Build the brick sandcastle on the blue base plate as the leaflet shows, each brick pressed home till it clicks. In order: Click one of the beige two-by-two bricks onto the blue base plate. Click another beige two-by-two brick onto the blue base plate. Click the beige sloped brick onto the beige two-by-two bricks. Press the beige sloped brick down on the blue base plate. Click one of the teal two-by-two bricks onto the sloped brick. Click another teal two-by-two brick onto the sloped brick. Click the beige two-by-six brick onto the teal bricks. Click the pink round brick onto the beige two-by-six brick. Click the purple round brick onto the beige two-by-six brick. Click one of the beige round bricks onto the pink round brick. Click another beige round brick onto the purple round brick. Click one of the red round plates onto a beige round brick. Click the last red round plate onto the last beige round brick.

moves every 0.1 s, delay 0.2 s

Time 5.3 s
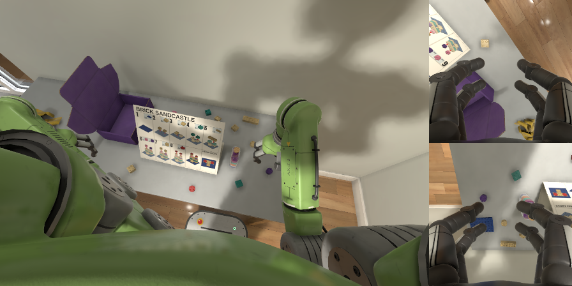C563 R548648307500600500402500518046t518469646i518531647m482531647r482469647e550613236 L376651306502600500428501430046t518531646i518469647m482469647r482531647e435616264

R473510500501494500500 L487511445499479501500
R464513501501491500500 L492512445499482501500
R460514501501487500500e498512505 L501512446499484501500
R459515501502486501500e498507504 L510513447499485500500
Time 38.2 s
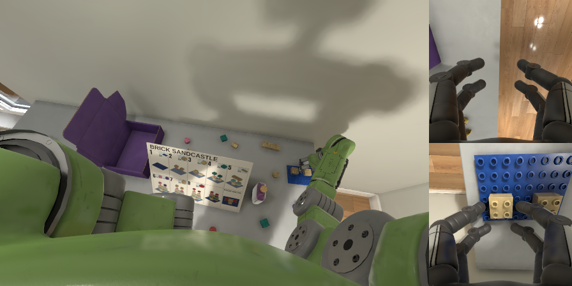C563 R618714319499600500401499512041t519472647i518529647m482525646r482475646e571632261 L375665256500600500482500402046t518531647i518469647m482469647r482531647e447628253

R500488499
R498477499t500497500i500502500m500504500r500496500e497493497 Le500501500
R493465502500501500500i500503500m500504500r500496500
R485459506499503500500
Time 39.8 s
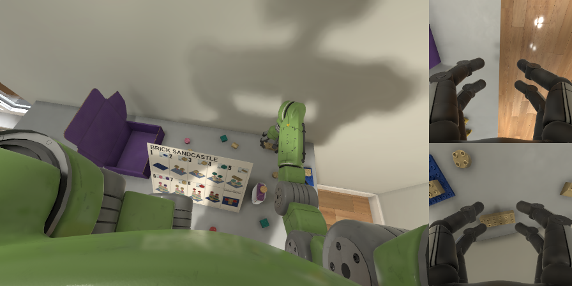C563 R564692343498600496412501547045t519469647i518531646m482530646r482470646e555629269 L375666256500600500482500402046t518531647i518469647m482469647r482531647e447629253

R450502521500508501500
R451504521500506501500
R455508519500504501500
R462513515500503502500
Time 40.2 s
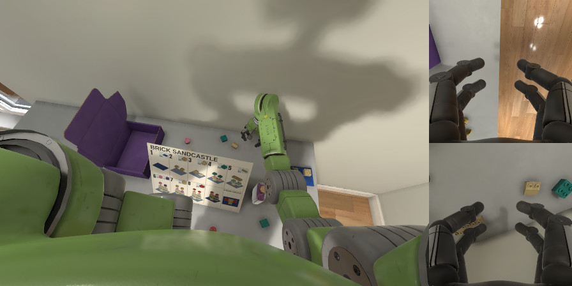C563 R542693353498600495418501557045t519469647i518531646m482530646r482470646e548627279 L375666256500600500482500402046t518531647i518469647m482469647r482531647e448629253

R476515509501503501500
R490514504
R498509501501500501500
hold
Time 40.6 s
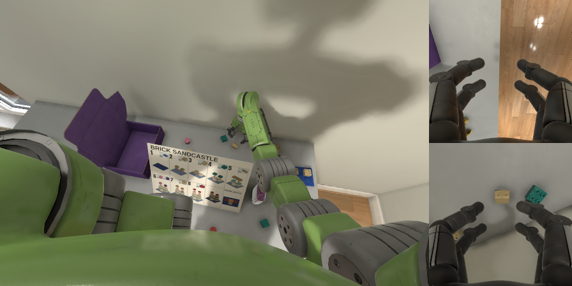C563 R531699357498600494420501560045t519469647i518531646m482530646r482470646e543625285 L375666256500600500482500402046t518531647i518469647m482469647r482531647e448629253

hold
hold
hold
hold
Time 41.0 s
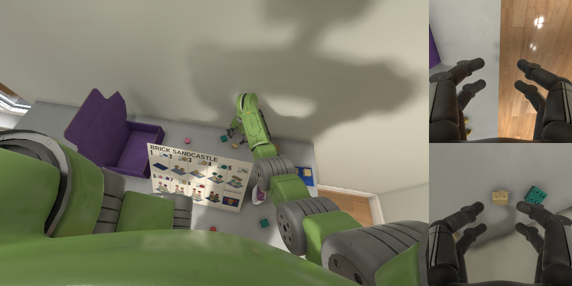C563 R531700358497600495420500560045t519469647i518531646m482530646r482470646e543625286 L375666256500600500482500402046t518531647i518469647m482469647r482531647e448629253

R501510499
R502522499
R502529499
R502529500
R501523499
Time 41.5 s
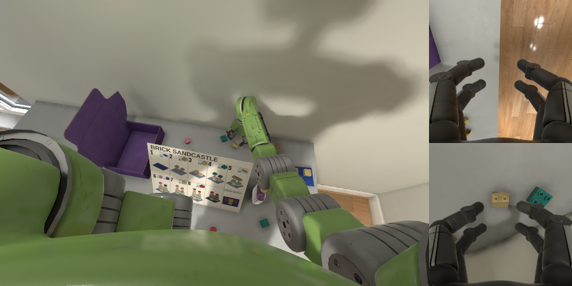C563 R531708358497600494420501560045t519469647i518531646m482530646r482470646e543625288 L375666256500600500482500402046t518531647i518469647m482469647r482531647e448629253

R501515499
R500507499
hold
hold
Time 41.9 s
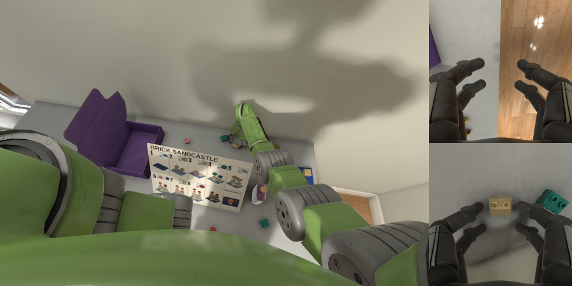C563 R531716358497600494420501560045t519469647i518531646m482530646r482470646e543623290 L375666256500600500482500402046t518531647i518469647m482469647r482531647e448629253

R501499498t500503500i500498500m500498500r500502500
Rt500508500i500492500m500492500r500508500
Rt500512500i500488500m500489500r500511500
Rt500512500i500488500m500489500r500511500
